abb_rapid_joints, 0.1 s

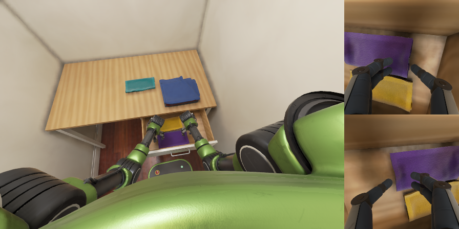R joints -8 -4 79 -25 -90 -79, 367 -197 736, -16 22 -96, 8 97 21, 39, tips 0 -28 146, 12 27 147, -12 28 147. L joints -32 6 67 -19 -95 -61, 377 37 736, -18 -20 -96, 1 98 -21, 38, tips 0 28 146, 12 -27 147, -12 -27 147. Torso joints 728. Base. Head -12 64. Camera 94 -14 1712, 43 -9 -90, -21 -98 0
T_ROB_R: MoveAbsJ [-7.6,-4.5,79.2,-25.3,-89.5,-78.8], vmax, fine, tool0;
T_ROB_R: g_MoveTo 38.6;
T_ROB_R: Set_thumb [0.0,-28.3,145.5];
T_ROB_R: Set_index [11.5,27.3,147.0];
T_ROB_R: Set_middle [-11.5,27.5,146.7];
T_ROB_L: MoveAbsJ [-31.7,6.0,67.3,-19.5,-95.4,-61.4], vmax, fine, tool0;
T_ROB_L: g_MoveTo 38.1;
T_ROB_L: Set_thumb [0.0,28.0,145.6];
T_ROB_L: Set_index [11.5,-27.0,146.8];
T_ROB_L: Set_middle [-11.5,-27.4,146.9];
Set_torso [727.6];
Set_base [0.0,0.0,0.0];
Set_head [-12.1,63.9];

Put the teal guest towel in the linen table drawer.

T_ROB_R: MoveAbsJ [-6.9,-7.8,93.1,-24.6,-96.6,-82.7], vmax, fine, tool0;
T_ROB_R: g_MoveTo 39.8;
T_ROB_R: Set_thumb [0.0,-29.1,145.8];
T_ROB_R: Set_index [11.5,28.0,147.2];
T_ROB_R: Set_middle [-11.5,27.7,146.9];
T_ROB_L: MoveAbsJ [-31.3,1.7,83.2,-20.0,-103.5,-64.6], vmax, fine, tool0;
T_ROB_L: g_MoveTo 39.2;
T_ROB_L: Set_thumb [0.0,29.1,145.9];
T_ROB_L: Set_index [11.5,-27.9,147.1];
T_ROB_L: Set_middle [-11.5,-28.2,147.1];
Set_base [-0.2,-0.1,0.0];
